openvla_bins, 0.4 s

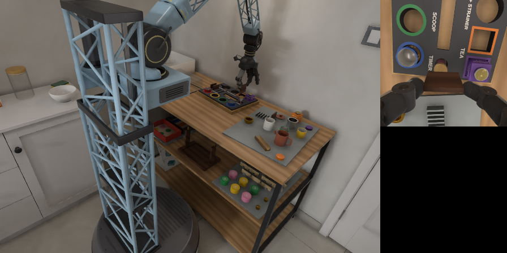R 333 -263 1444, -5 83 56, 75 -34 57, 50, tips 0 -38 176, 30 99 175, 0 35 178, -30 99 175. Base. Camera 1499, 5 -83 -55

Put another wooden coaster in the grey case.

75 89 182 128 135 134 59 128 128 128 128 128 128 128 128 128 128 128 128 128 128 128
